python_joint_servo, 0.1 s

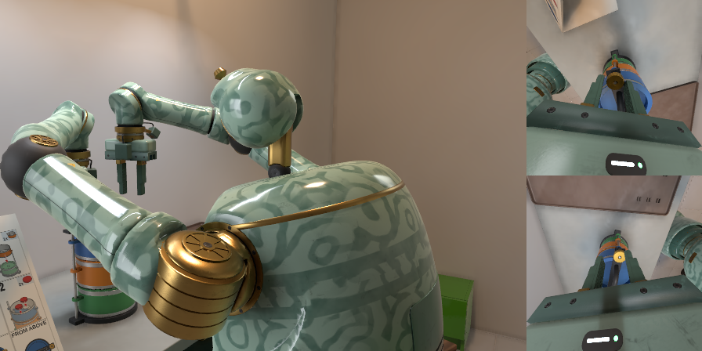R joints 133 17 -97 62 -114 130 72, 596 -123 272, 1 -1 -100, -95 -30 0, 36. L joints 127 6 -95 57 -113 124 65, 596 38 225, 0 1 -100, 83 -56 0, 36. Torso joints 203. Base. Camera -214 641 462, 50 -86 -14, -86 -50 1
right.servo_j([2.322, 0.292, -1.701, 1.085, -1.988, 2.269, 1.254])
right.gripper.move(0.036)
left.servo_j([2.217, 0.099, -1.665, 1.003, -1.968, 2.160, 1.141])
left.gripper.move(0.036)
torso.move(0.203)
base.move(0.000, 0.000, 0.000)

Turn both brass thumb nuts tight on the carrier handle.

right.servo_j([2.334, 0.279, -1.720, 1.070, -1.950, 2.249, 0.992])
